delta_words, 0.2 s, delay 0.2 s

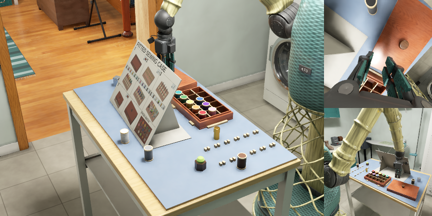R -6 909 1863, 0 100 0, 72 0 69, 35. Base. Camera 1032, -1 51 86, 100 3 0

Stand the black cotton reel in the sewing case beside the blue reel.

R left 67 down 4 away 65 ccw 7 B500500500
